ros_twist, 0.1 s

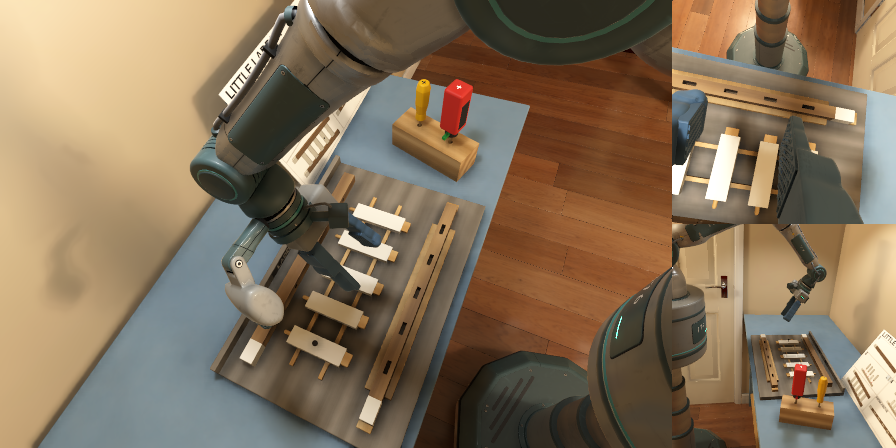R 498 223 231, -51 -12 -85, -20 98 -2, 60. Base. Camera 301 381 800, 41 -32 -85, -75 -66 -11

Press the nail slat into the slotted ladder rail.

twist: {linear: {x: 0.006, y: 0.121, z: -0.187}, angular: {x: -0.03, y: 0.21, z: 0.13}}
gripper: {position: 0.056}
cmd_vel: {linear: {x: 0.000, y: 0.000}, angular: {z: 0.00}}
